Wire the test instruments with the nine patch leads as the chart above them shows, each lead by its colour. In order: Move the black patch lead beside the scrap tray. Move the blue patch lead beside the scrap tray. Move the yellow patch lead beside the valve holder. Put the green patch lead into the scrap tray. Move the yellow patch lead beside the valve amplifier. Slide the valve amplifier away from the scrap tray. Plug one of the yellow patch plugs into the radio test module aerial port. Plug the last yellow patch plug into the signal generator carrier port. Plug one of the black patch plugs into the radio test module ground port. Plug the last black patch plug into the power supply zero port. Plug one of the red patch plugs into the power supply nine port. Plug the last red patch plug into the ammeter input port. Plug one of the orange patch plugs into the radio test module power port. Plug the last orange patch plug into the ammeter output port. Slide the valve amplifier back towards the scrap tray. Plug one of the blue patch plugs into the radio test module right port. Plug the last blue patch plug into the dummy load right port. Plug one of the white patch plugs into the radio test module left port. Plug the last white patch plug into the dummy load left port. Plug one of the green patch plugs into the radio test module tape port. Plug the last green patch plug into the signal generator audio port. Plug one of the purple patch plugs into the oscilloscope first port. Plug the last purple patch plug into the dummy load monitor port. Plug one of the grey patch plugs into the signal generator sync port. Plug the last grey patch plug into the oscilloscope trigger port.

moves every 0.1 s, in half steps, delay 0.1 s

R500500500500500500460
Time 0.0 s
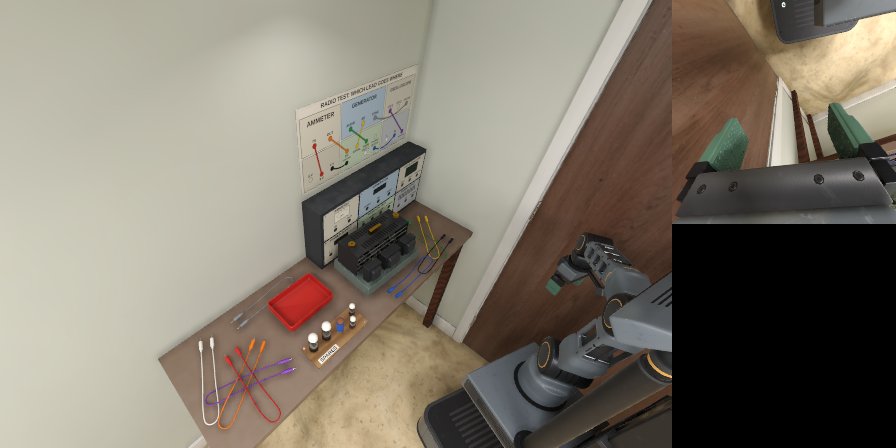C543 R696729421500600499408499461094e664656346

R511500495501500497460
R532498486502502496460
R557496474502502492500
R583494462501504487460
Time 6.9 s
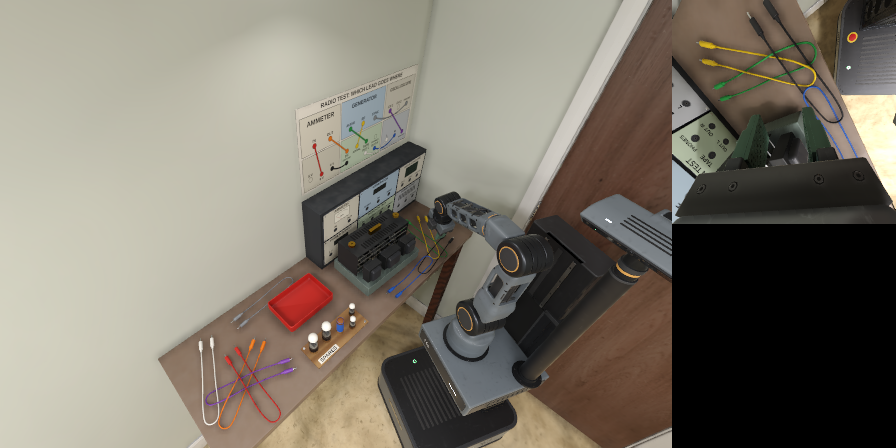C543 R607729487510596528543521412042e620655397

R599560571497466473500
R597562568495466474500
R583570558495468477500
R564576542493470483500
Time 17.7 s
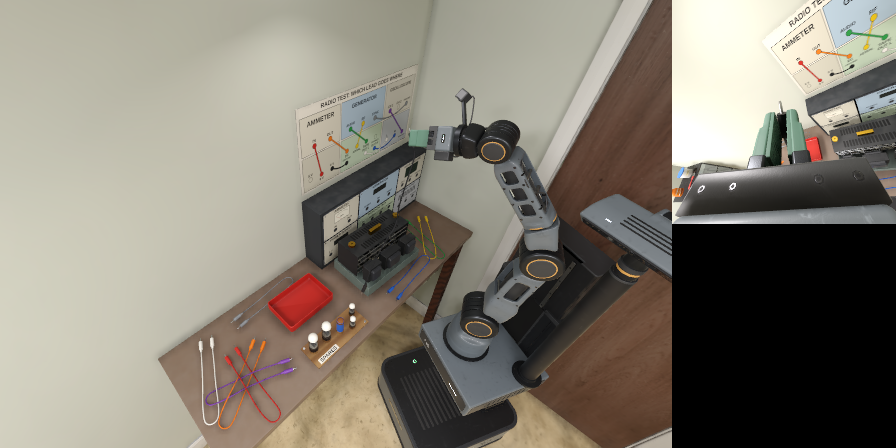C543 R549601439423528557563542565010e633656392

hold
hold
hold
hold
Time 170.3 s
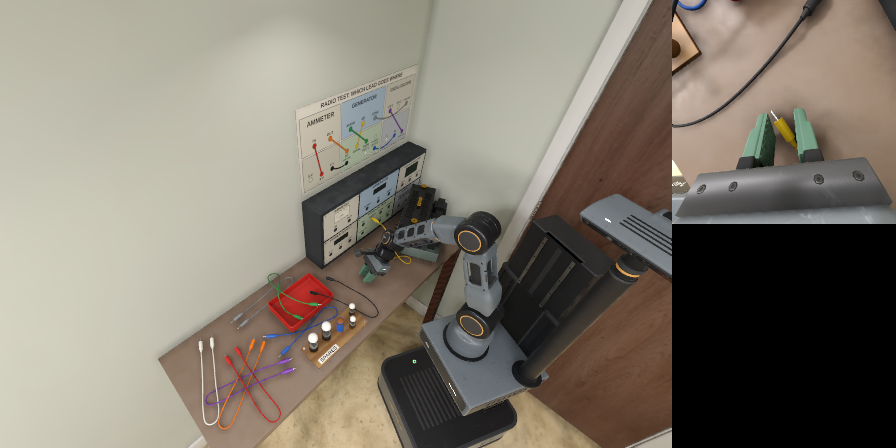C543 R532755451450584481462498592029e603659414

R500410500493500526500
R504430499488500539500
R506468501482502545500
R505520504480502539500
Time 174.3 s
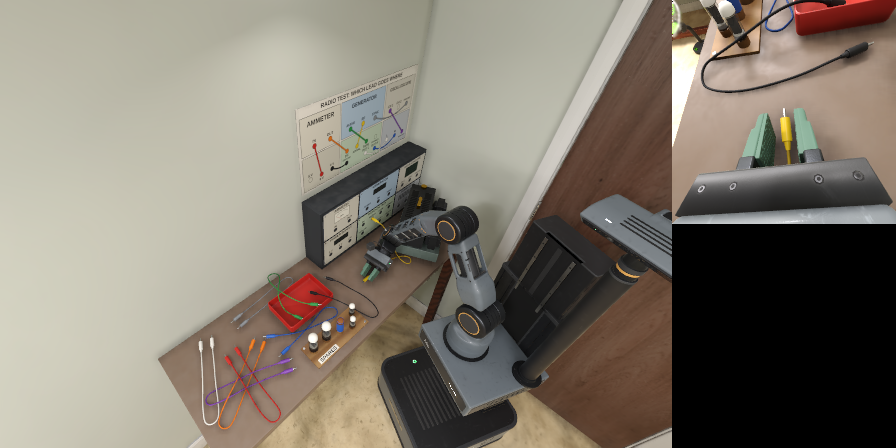C543 R533758451445554437425501566025e594669434

hold
R502500503500502500500
hold
R501500502
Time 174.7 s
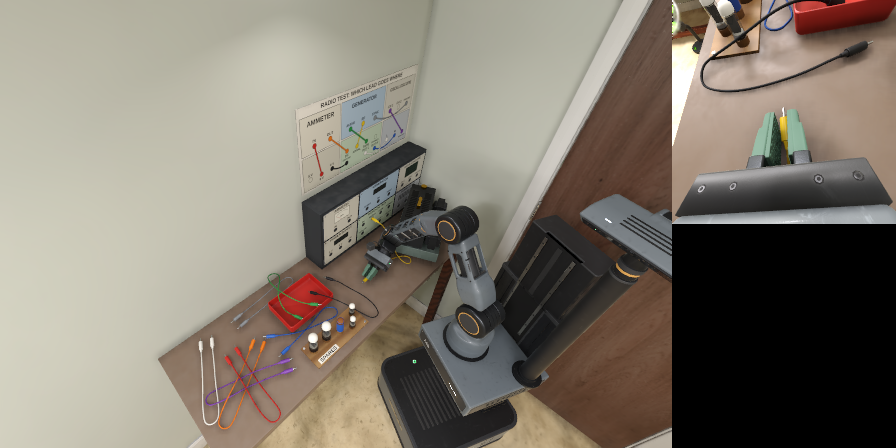C543 R533758451445555437425501566010e594669434

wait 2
R503494505507502496500
R506488508513504491500
R504478514516506492500
R499474510516508492500
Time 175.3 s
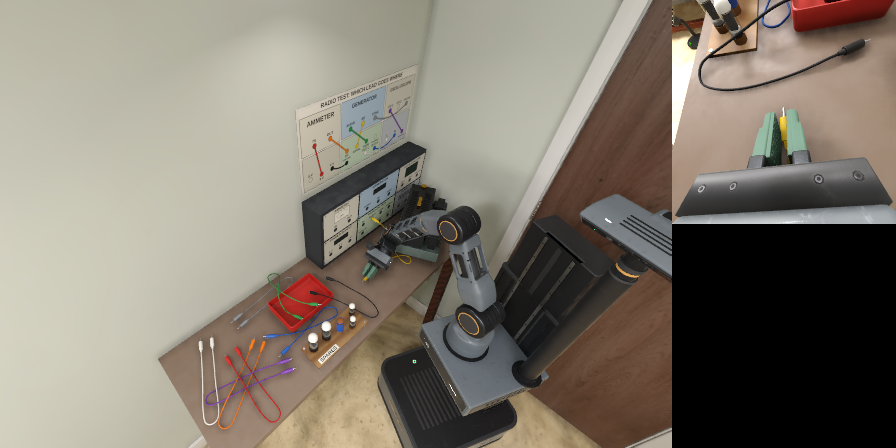C543 R534756453446560442427499568010e596667431

R494468513516512495500
R493462514512516497500
R489454519510522501500
R485446529507530503500
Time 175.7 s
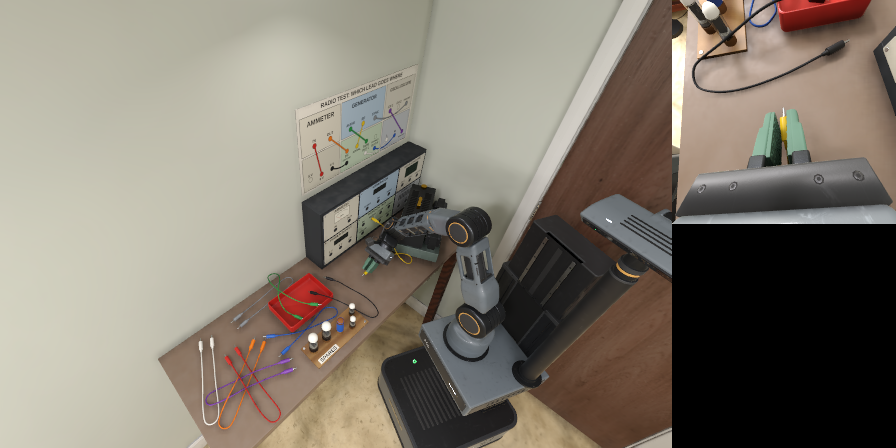C543 R533749455443567453433495574010e601662423

R489436548506542506500
R494426567506552508500
R504418579506560508500
R516414586507566510500
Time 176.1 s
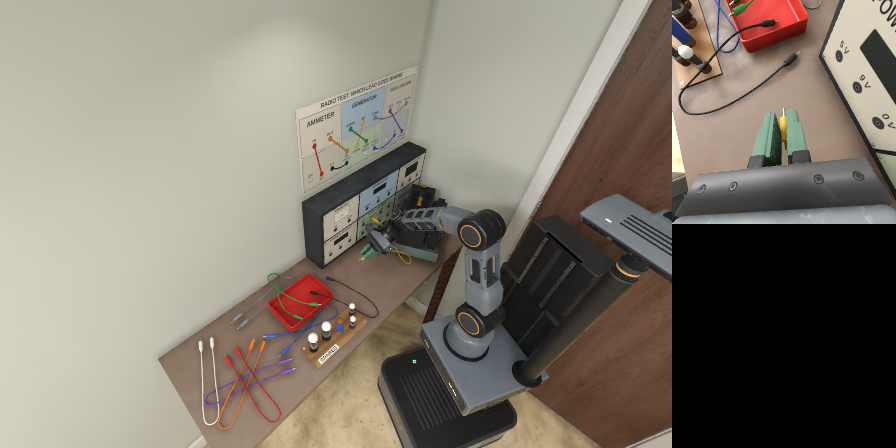C543 R531735467429566477460489591010e608658416

R531414587505568511500
R546418585503568512500
R557428587500568512500
R567444590499566513500
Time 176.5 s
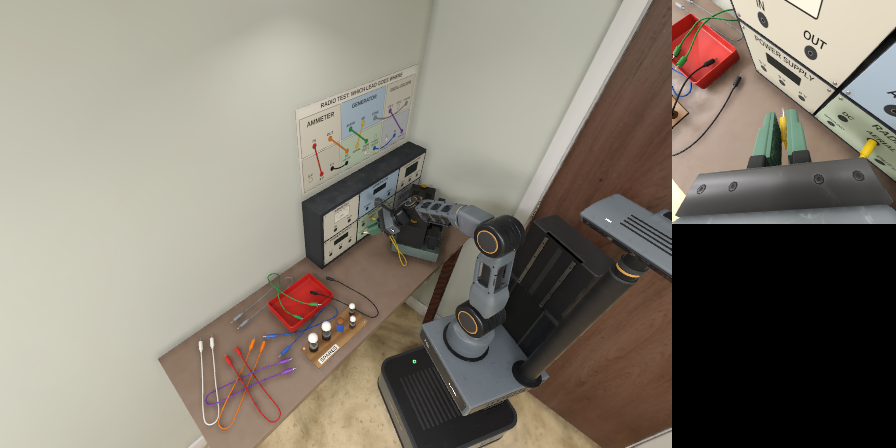C543 R537720482422562511502485599010e614656408

R568466596496564512500
R564484597494564513500
R549504585493558512500
R535518568491550511500
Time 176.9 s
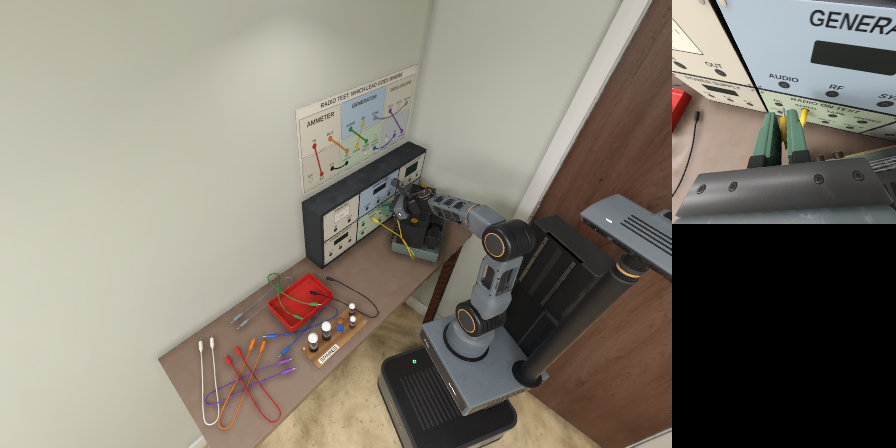C543 R551711502430555545548490587010e616656405

R517520544491536508500
R507516524493526507500
R501508509496514505500
hold
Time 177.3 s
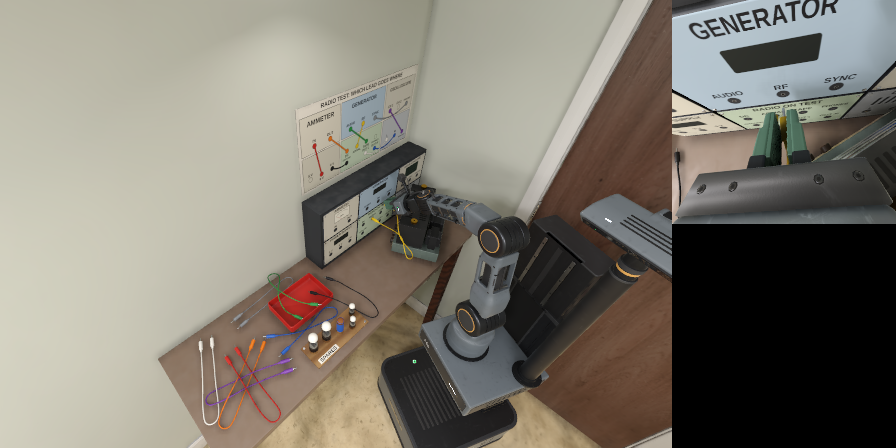C543 R556714512441554560571499570010e615656409

hold
hold
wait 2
R497500502501498497500
R495500503
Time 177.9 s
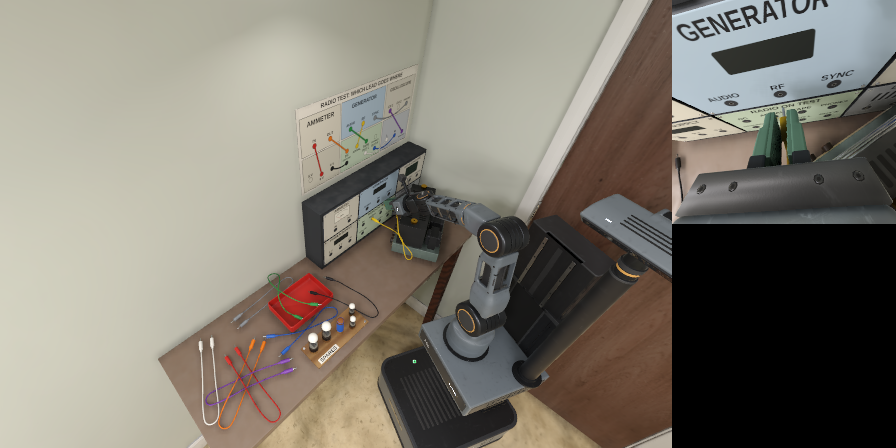C543 R556715512442554561573500569010e615656409

R490500507499498498500
R489498509
R487498513
R487500513
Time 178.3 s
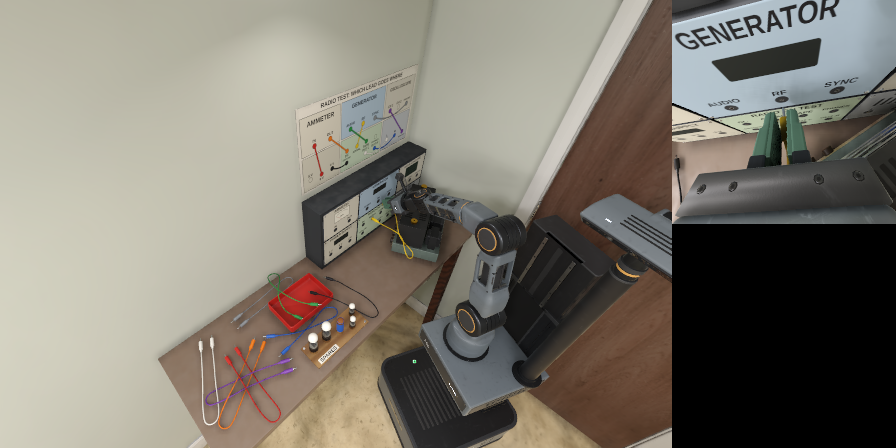C543 R553714514442555560572500570010e614657411

R486500512
R488498510
hold
R498500504
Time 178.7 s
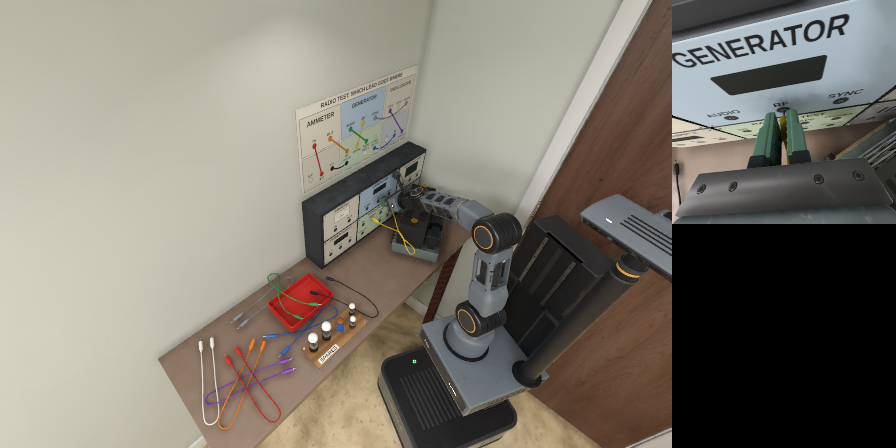C543 R551714516442555560572500570010e612657413

hold
hold
R494500506
R491500511
R486500514
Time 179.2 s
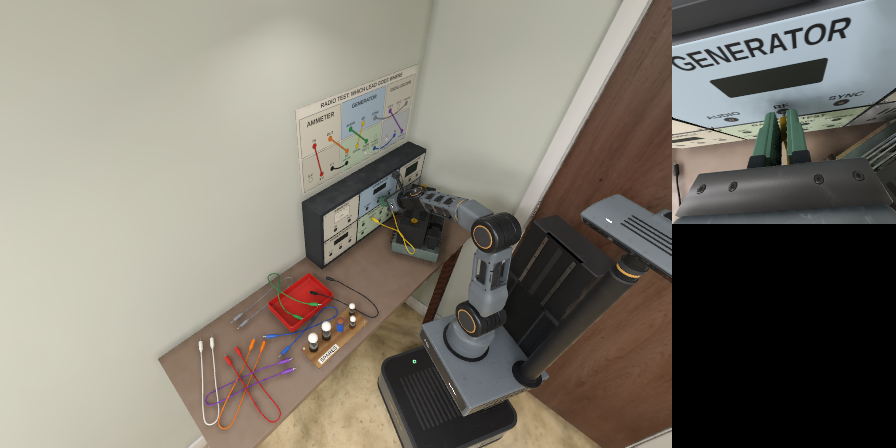C543 R551714517442555560572500570010e612657414

R487500516
R483500518
R483500518
R483500518
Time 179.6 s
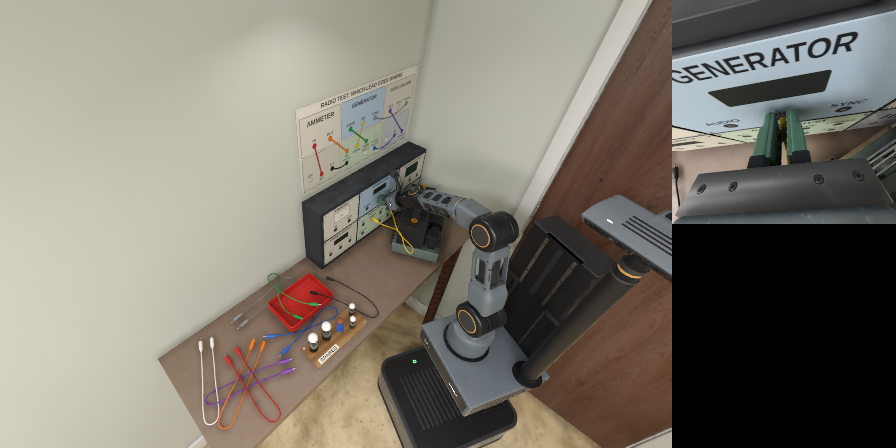C543 R549714518442556559571500570010e611658416

hold
hold
R492500510
R501502502501502502514
R503502501
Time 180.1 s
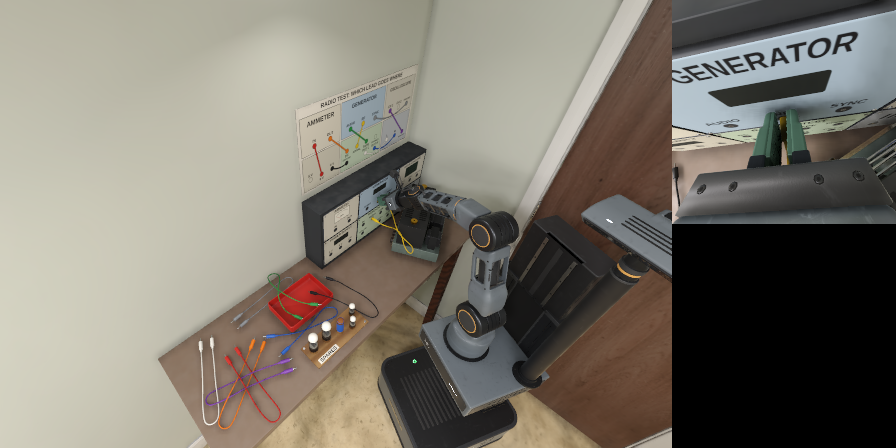C543 R549715518442555560572500570010e611658415

R503502501
hold
R503500501
hold
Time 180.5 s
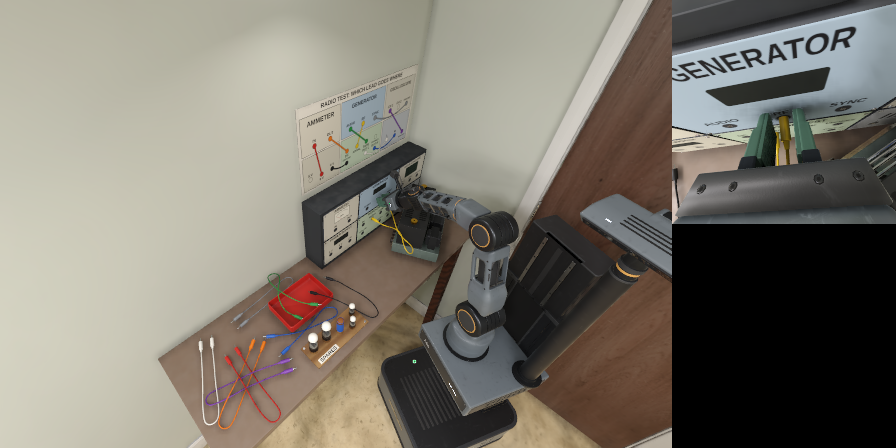C543 R550715518442555560572500569024e611658415

hold
hold
R501496497500500500517
R511482488502498499500
R517466472506496498500
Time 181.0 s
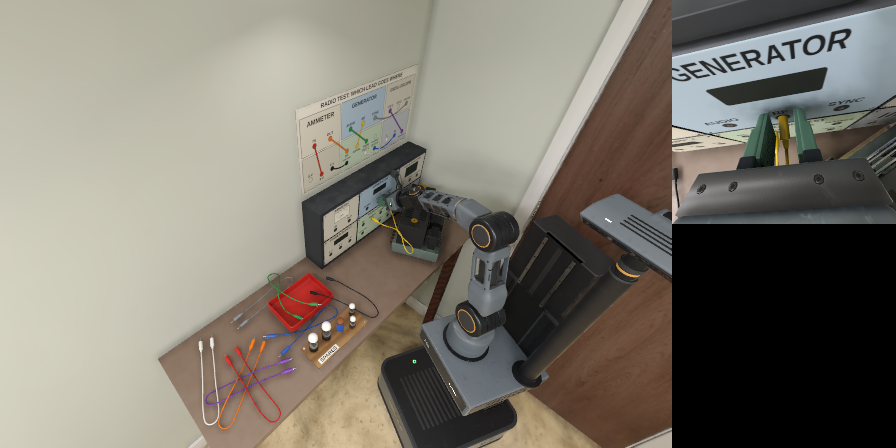C543 R550714518442555560572500570024e612658415

R503452443512486500500
R475454416514476500500
R446484399510470501500
R425522396503468501500
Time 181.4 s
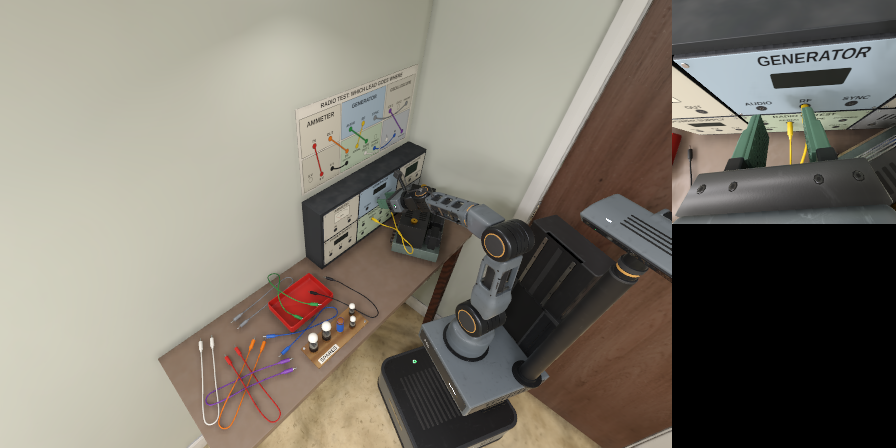C543 R548705505435550557563493577041e616656405

R413552401496470498500
R414568406493472497500
R416576409492472496500
R418578412492472496500
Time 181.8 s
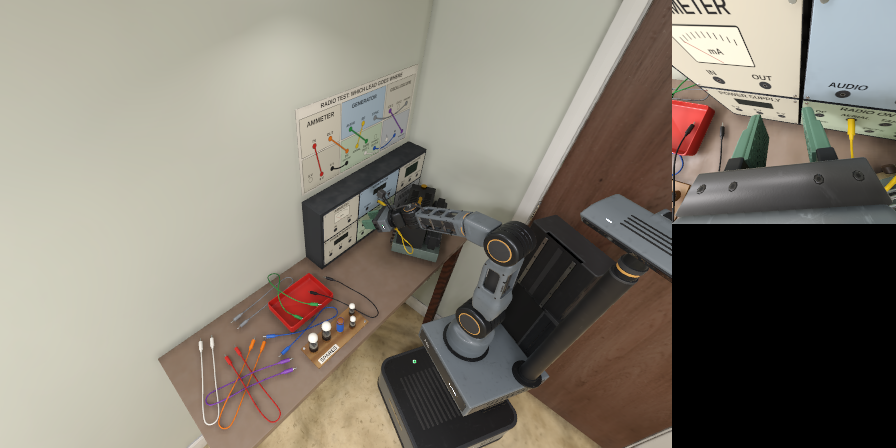C543 R529718482425553539543495590041e615655403

R419578410492472496500
R420580407491472494500
R422578410493474493500
R422580415494476494500
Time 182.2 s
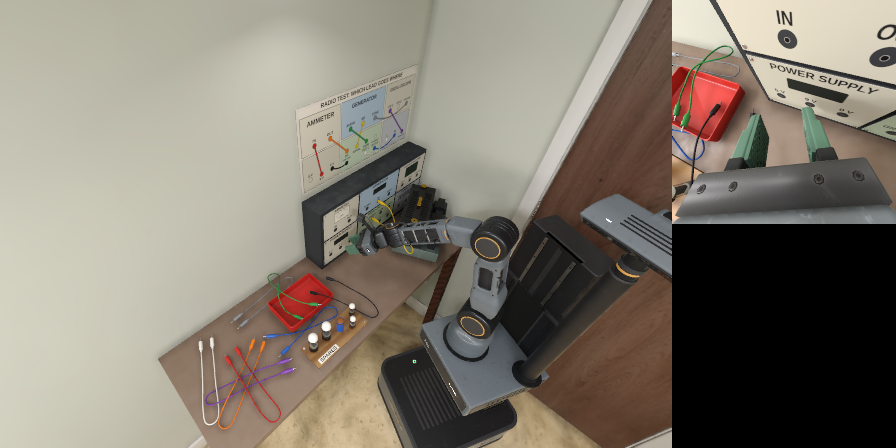C543 R514732465421557523527498596041e609657407

R424582428495476496500
R430580448496478498500
R449568474499484498500
R468552492500488500500
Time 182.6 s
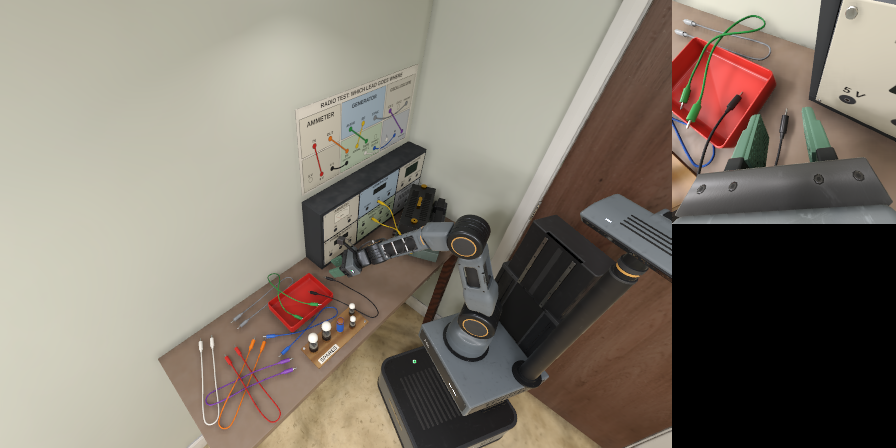C543 R499748452420560509512500599041e595661413

R486528500
hold
hold
hold
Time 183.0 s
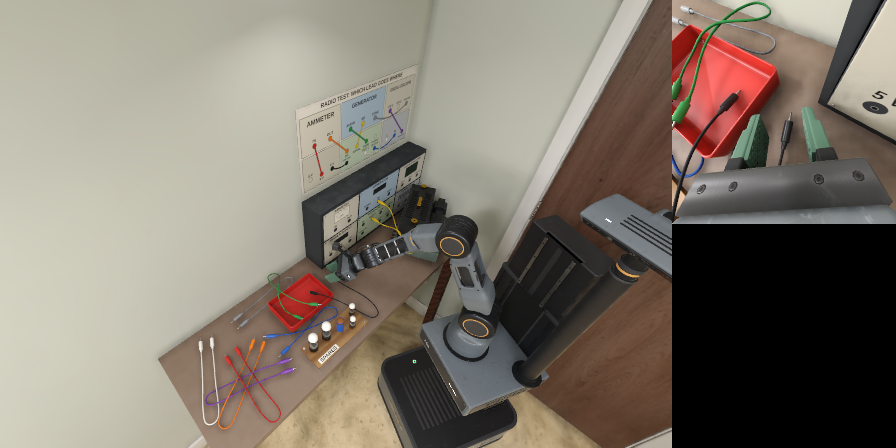C543 R497753452420560506508500600041e588664416

R500502500500500500483
R502504499
R504508495499502498500
R502510496
R502512499
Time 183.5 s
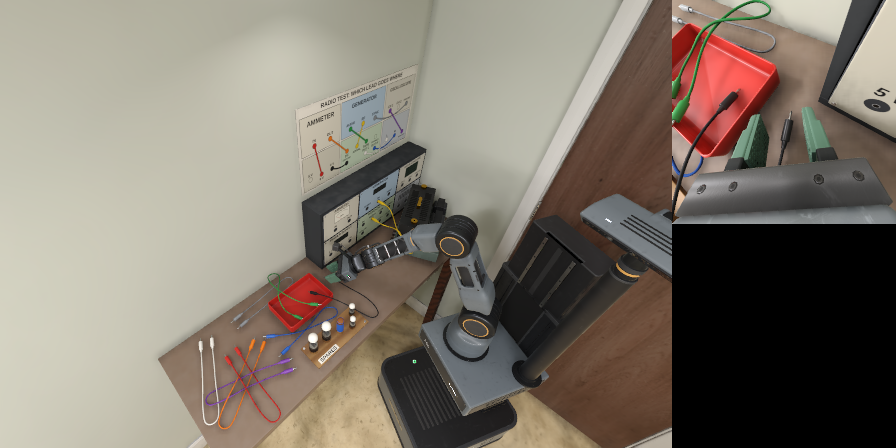C543 R497755451420560507509500600033e588665416

R500512500
R500512500
R500512500
R500514500
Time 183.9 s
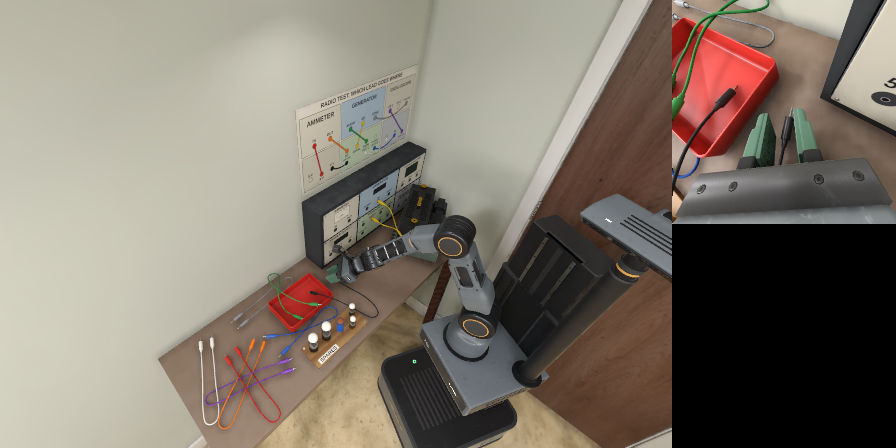C543 R497757451421560507509500600024e587665417

R500512500
R500512500
R500500500
hold
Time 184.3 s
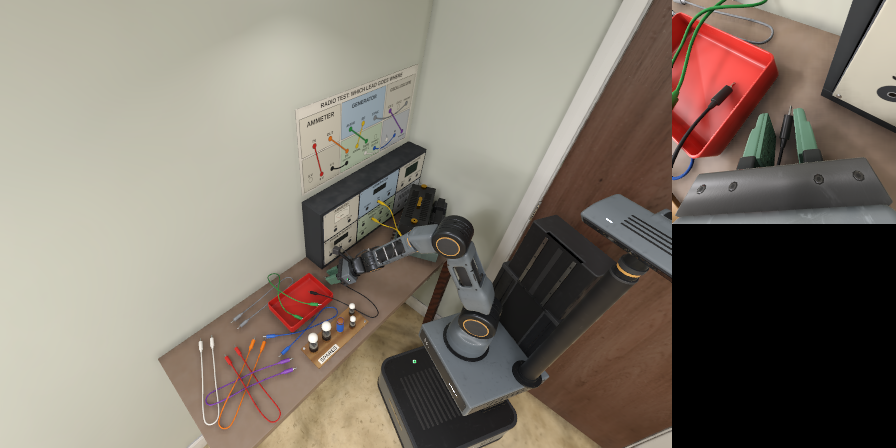C543 R497758451420560507509500600024e586666418

hold
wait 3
R499500498500500500475
hold
hold
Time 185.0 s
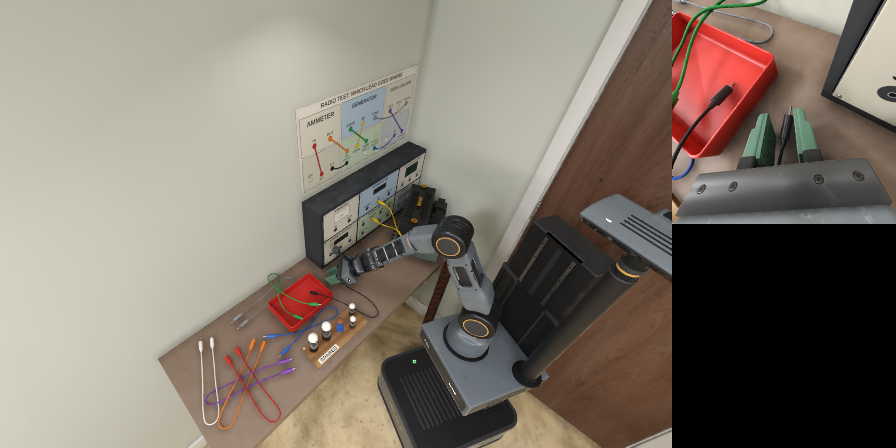C543 R497758451421560507509500600024e586666417

R500500500
hold
hold
hold
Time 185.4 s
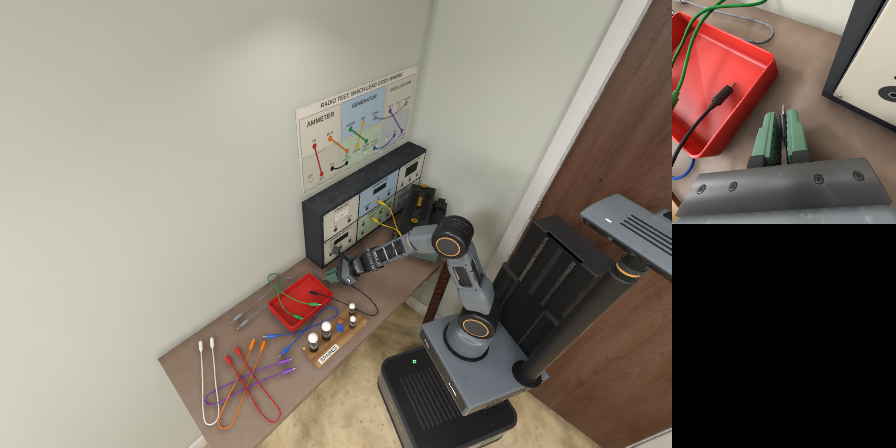C543 R497758451421560507509500600010e586666417

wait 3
R506480498501500502500
R511454495502502506500
R509426489502502511500
R502408484502500513500
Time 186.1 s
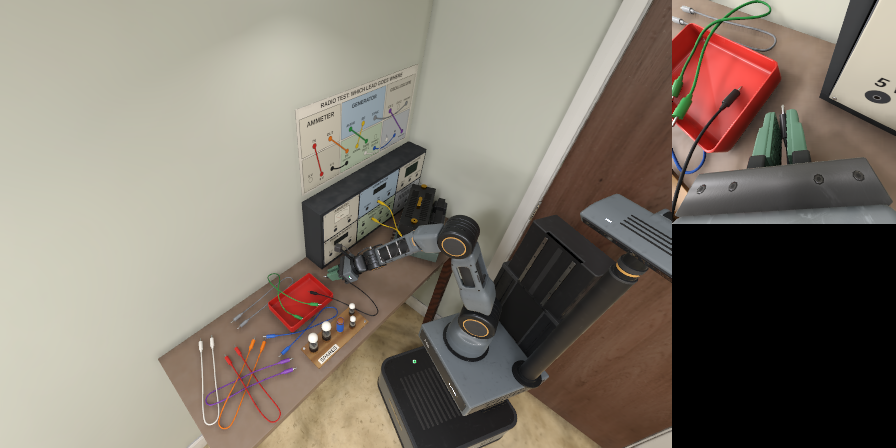C543 R499750450418557508510500600010e592662414

R497398485503500515500
R498394487504502517500
R501390487505502516500
R504380488507502517500
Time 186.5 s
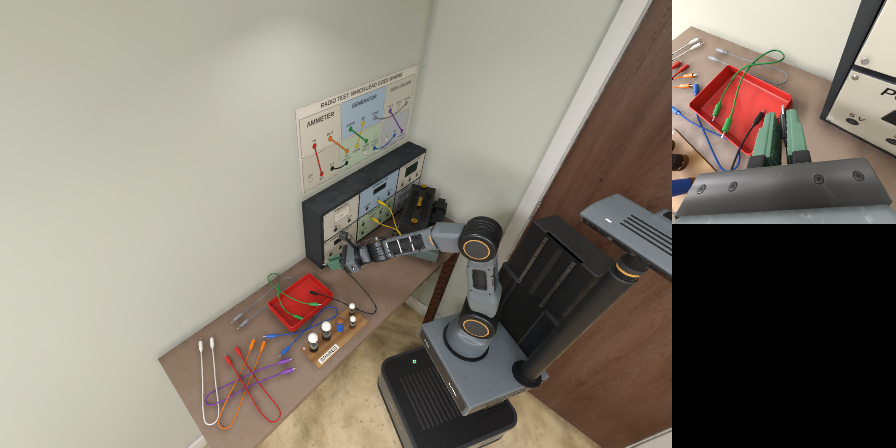C543 R498731447413549510511498599010e600658408

R506358487507500522500
R509336485509500528500
R512324482508502531500
R512316482509502532500
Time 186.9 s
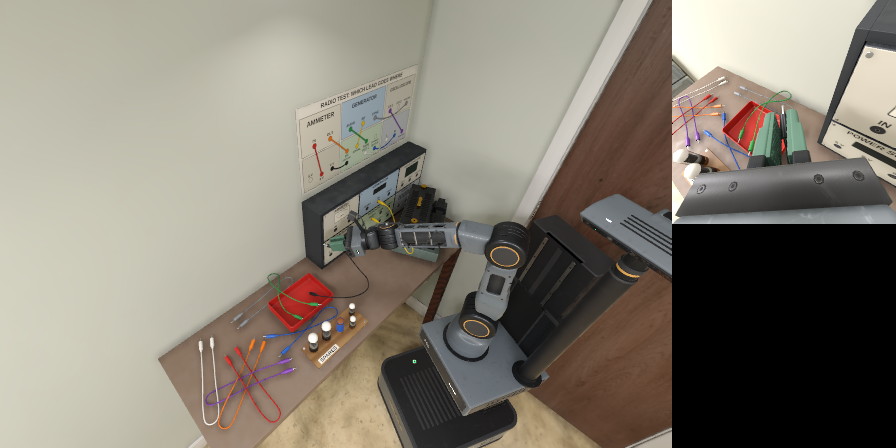C543 R500700445406533513512494599010e614655400

R510314486511502531500
R507314496513504530500
R501328509514504529500
R495340522516506528500
